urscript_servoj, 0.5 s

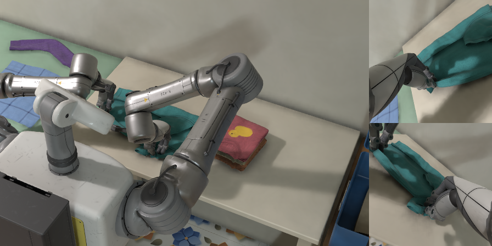R joints 106 30 -104 118 -126 73 -58, 500 8 816, 5 0 -100, 100 0 5, 0, tips 16 37 133, 25 51 135, 3 48 134, -11 51 131. L joints 47 61 -50 131 52 -90 73, 557 226 837, -21 0 -98, -98 -1 21, 0, tips 17 -45 136, 26 -57 136, 9 -57 136, -11 -51 131. Torso joints 607. Base. Camera -679 -626 2219, 66 30 -69, 43 -90 2
servoj([1.8493, 0.5166, -1.8185, 2.0599, -2.1961, 1.2739, -1.0110]) # right
rq_move(255) # right
set_thumb([0.016, 0.037, 0.133]) # right
set_index([0.025, 0.051, 0.135]) # right
set_middle([0.003, 0.048, 0.134]) # right
set_ring([-0.011, 0.051, 0.131]) # right
servoj([0.8235, 1.0659, -0.8761, 2.2914, 0.9049, -1.5732, 1.2704]) # left
rq_move(255) # left
set_thumb([0.017, -0.045, 0.136]) # left
set_index([0.026, -0.057, 0.136]) # left
set_middle([0.009, -0.057, 0.136]) # left
set_ring([-0.011, -0.051, 0.131]) # left
set_torso([0.607])
set_base([0.000, 0.000, 0.0000])

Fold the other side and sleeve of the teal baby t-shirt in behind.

servoj([1.8720, 0.5358, -1.8209, 2.0350, -2.1446, 1.2321, -1.0596]) # right
set_thumb([0.020, 0.070, 0.118]) # right
set_index([0.019, 0.032, 0.125]) # right
set_middle([0.005, 0.041, 0.129]) # right
set_ring([-0.011, 0.052, 0.131]) # right
servoj([0.8204, 1.0655, -0.8776, 2.2917, 0.9008, -1.5714, 1.2708]) # left
set_thumb([0.023, -0.087, 0.114]) # left
set_index([0.020, -0.033, 0.125]) # left
set_middle([0.006, -0.043, 0.129]) # left
set_ring([-0.011, -0.052, 0.131]) # left
set_torso([0.609])
set_base([0.000, 0.000, 0.0001])
